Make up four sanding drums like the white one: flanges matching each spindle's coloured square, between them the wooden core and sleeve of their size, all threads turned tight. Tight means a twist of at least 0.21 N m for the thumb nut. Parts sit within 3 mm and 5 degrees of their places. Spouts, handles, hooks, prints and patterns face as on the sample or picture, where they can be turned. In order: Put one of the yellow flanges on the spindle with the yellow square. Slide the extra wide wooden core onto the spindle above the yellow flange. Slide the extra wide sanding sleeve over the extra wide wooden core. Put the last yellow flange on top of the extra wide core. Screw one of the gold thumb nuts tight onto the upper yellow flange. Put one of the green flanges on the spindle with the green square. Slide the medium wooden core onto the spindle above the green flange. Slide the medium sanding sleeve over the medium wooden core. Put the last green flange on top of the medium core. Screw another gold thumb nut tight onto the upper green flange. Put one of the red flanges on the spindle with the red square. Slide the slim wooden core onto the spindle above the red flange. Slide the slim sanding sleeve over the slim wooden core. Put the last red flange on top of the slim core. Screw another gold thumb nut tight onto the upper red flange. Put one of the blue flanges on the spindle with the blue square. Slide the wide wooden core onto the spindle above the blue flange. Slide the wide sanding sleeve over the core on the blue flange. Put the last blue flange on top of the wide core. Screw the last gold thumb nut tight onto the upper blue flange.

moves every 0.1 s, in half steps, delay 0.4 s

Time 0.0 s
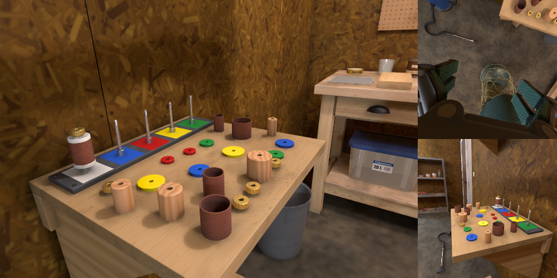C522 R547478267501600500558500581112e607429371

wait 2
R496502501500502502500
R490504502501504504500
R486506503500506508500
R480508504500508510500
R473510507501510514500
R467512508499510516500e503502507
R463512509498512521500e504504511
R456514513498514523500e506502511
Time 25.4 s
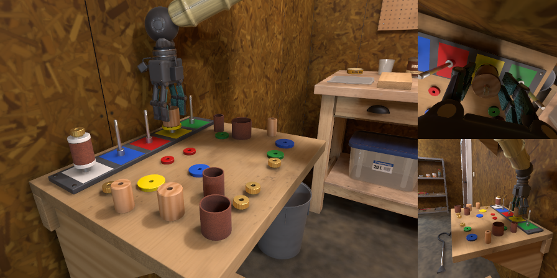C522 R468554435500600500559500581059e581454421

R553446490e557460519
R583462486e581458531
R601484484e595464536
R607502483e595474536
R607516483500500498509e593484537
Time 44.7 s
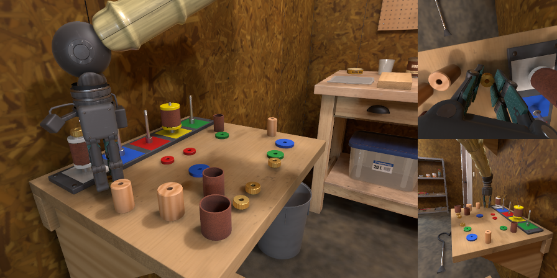C522 R447563363500600500452500588026e554459394

R530448590500462498500e548494550
R530454592502464498500e546498546
R529458596502462500500
R529462596500462500500
R531466596500462500500
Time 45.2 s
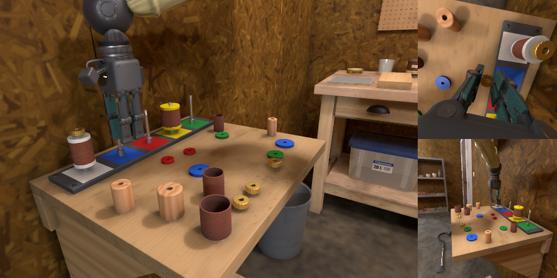C522 R454548384499600500425500566026e566455408

R531474598502462500500e543512541
R531484598502462500500e541520541
R531496594502464500500e534522536
R527504586502464500500
R521508563502464500500
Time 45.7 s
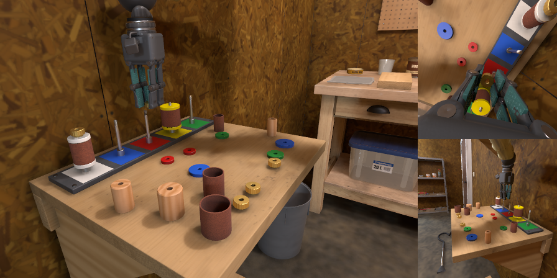C522 R462537410500600499407500536026e579455420

R514510540500468500500
R505506517500482500500
R501500504502494500500
hold
hold
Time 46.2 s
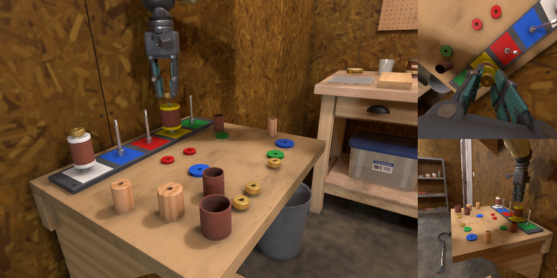C522 R468538432500600500400500503026e588461429

hold
hold
R500508498
R500518498
R500522498
R500518498
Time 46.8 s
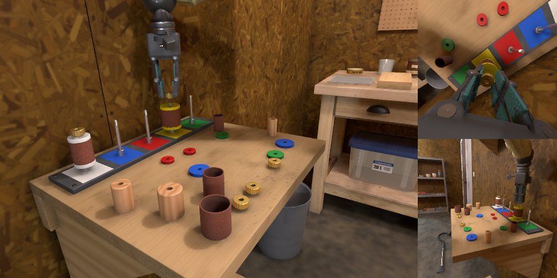C522 R469538434500600500400500498026e588461430

R502510498
R500502498
hold
hold
R500502498498534500500e500500500
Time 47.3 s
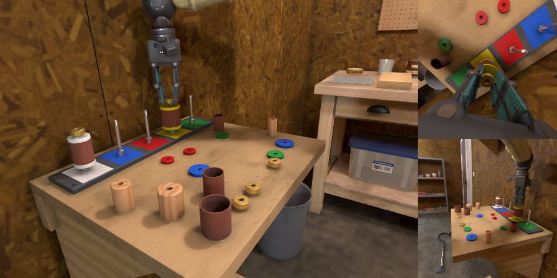C522 R469542434500600500400500498026e587463430

R500500498498572500500
R500500498500594500500e497488493
R500500500500604500500
R500500500500606500500
R500500500500606500500e494482489
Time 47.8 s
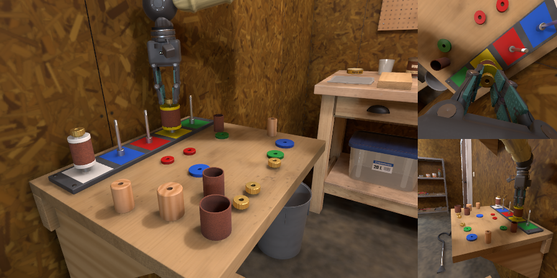C522 R469542434500600500400500507026e587463430

R500500500500608500500
R500500500500606500500
R500500500500606500500e493480485
R500500500500608500500
R502500500498608500500
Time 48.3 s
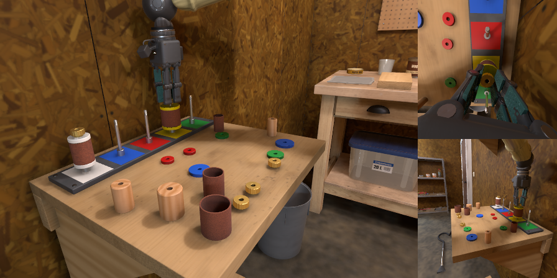C522 R468543434500600500446500584026e586458427

R502500500498606500500e493480483
R502500498500608500500
R502500498500610500500e490478480
R502500498500612500500
R502500498498612500500e487474476
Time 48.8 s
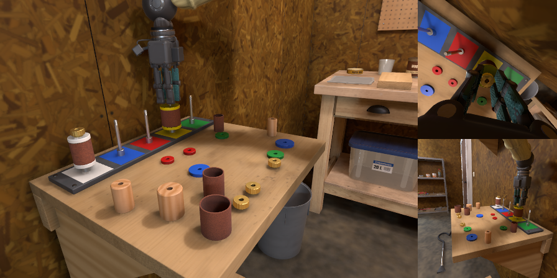C522 R468543434500600500541500591026e584452423

R502498498500612500500
R501498496500612500500e486474472
R501498496500612500500
R501498496498612500500
R501498496500606500500e481476465
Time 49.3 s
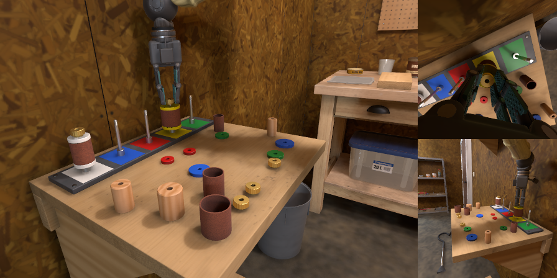C522 R469543435500600500599500513026e582446417

R501498496500596500500
R501498496500570500500
R499498496500534500500
hold
hold
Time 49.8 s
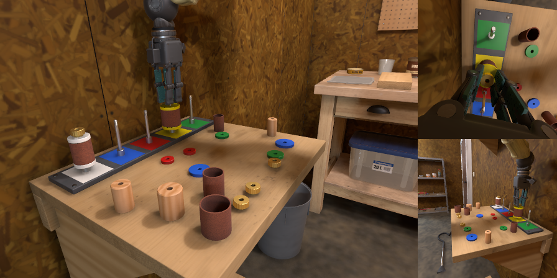C522 R469543434500600500562500422026e578438408

R499498496500498500510
hold
hold
hold
hold
hold
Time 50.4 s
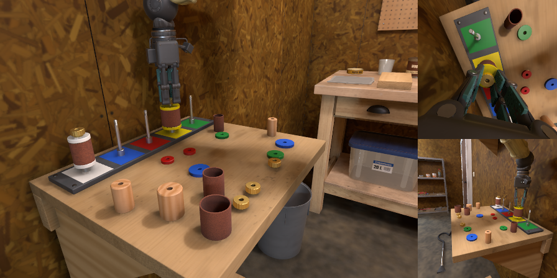C522 R469543434500600500534500406026e576436404

hold
R502498500
R502498500500494500500
R500498500500464500500
R500500500500430500500e514520530
R500500502500406500500
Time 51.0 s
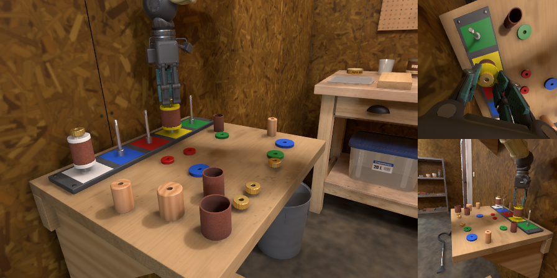C522 R469543434500600500535500406036e576436404

R501500504500394500500e518528539
R498500500502390500500
R498500498502390500500e515530534
R500498498502388500500
R500500500500388500500
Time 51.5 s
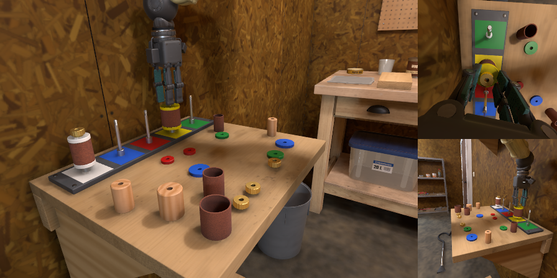C522 R469543434500600500572500431036e578439409

R500500498500388498500e512532528
R498500498500388500500
R500500498500390500500
R500498498502392500500e508524519
R499498496502394500500
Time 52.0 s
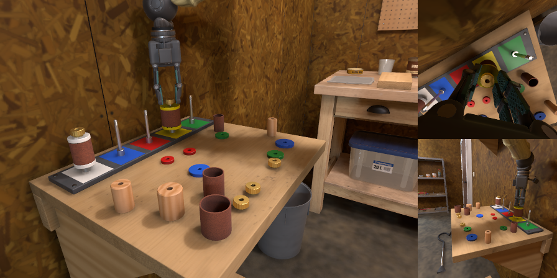C522 R469543435500600500597500526036e582446418

R499500496500394500500
R502500498500394500500e508524519
R502498498500394500500
R502500498500394500500
R499500496500394500500e505522513
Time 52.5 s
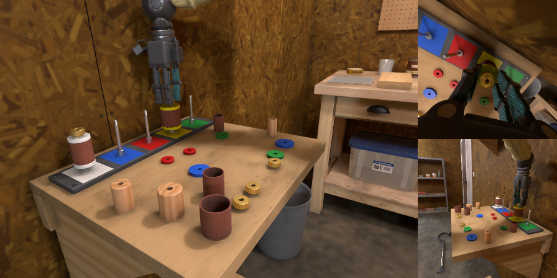C522 R468543434500600500529500596036e584454424

R499498496502394500500
R502500498502394500500e507522513
R504500497500400500500
R502498498500406500500
R500498498500430500500
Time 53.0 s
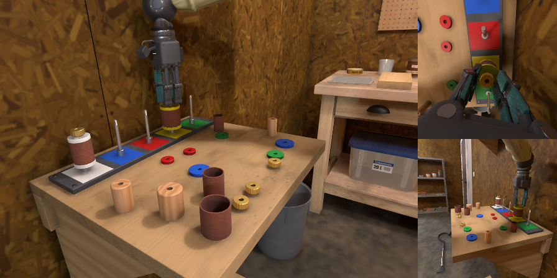C522 R468543434500600500436500576036e586459428

R502500498500466500500
hold
hold
R500498500500502500481
R500498498
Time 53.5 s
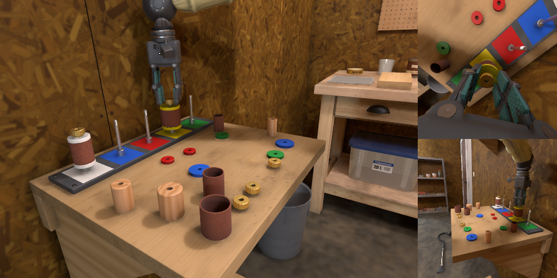C522 R468543434500600500400500501036e587463430

hold
hold
R500498498500518500500e500502500
R500498498500552500500
R498498498500582500500e497492494
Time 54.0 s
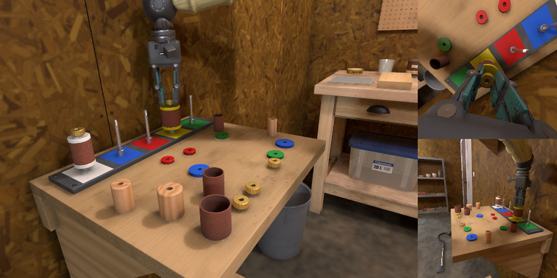C522 R469543434500600500400500498026e587463430

R498498498500598500500
R498498498500604500500
R498498498500606500500e493480487
R498498498500606500500
R498498500500608500500
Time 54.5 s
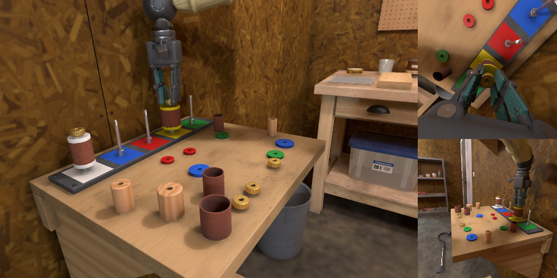C522 R468543434500600500405500532026e587463430

R498498500500608500500e493480485
R498498500500606500500
R500498500500606500500e495480485
R500498500500608500500
R500498500500608500500e493478483
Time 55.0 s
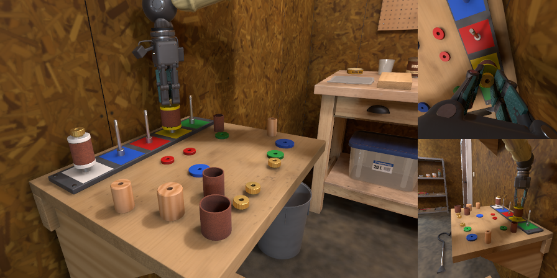C522 R468543434500600500474500596025e585457426

R500498500500608500500
R500498500500612500500
R500498500500610502500e491472477
R500498498500612502500
R500498498500612500500e489474474
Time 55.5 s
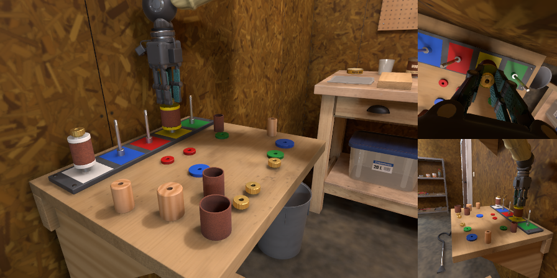C522 R468543434500600500566500575025e584451422

R500498498500612500500
R502498498500612500500e488472468
R502498498500612500500
R502498498500602500500e485476466
R500498498500586500500
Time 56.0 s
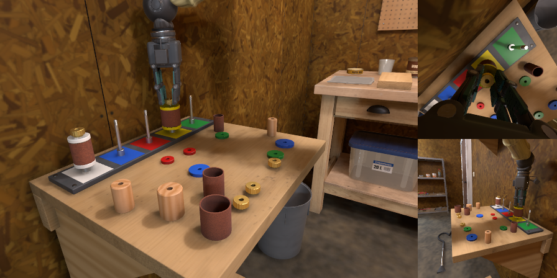C522 R469543435500600500598500482025e581444415

R500496498500550500500
R500496498500518500500
hold
hold
R500496498500500500510
